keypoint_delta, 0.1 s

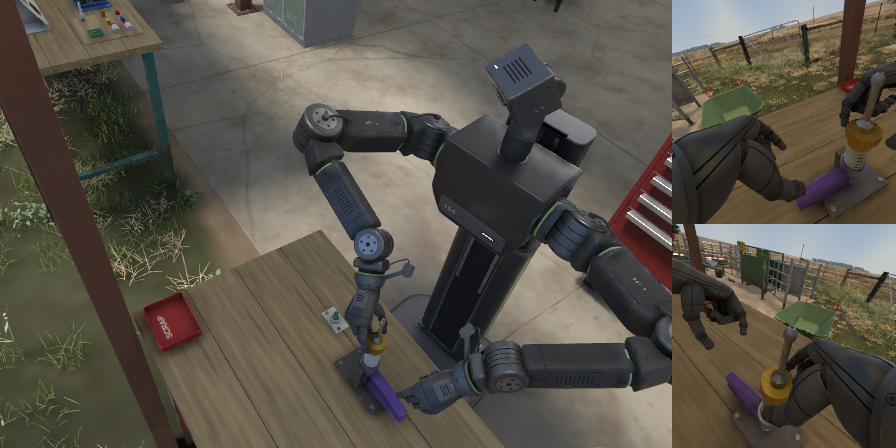R 172 952 556, 39 87 -30, -61 0 -79, 30, tips 13 10 104, 13 69 105, 5 36 62, -8 33 55, -18 33 50. L 238 947 451, -25 88 40, 84 0 54, 30, tips 13 -10 105, 12 -69 106, 5 -36 62, -8 -34 56, -18 -33 50. Base. Camera 1930, 7 73 68, 100 -9 0

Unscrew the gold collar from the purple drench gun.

R499500496497499495502499503t500501500i500498500m500500500r500500500l500500499 L500500500500500500500500500t500500500i500500500m500500500r500500500l500500500 B500500500
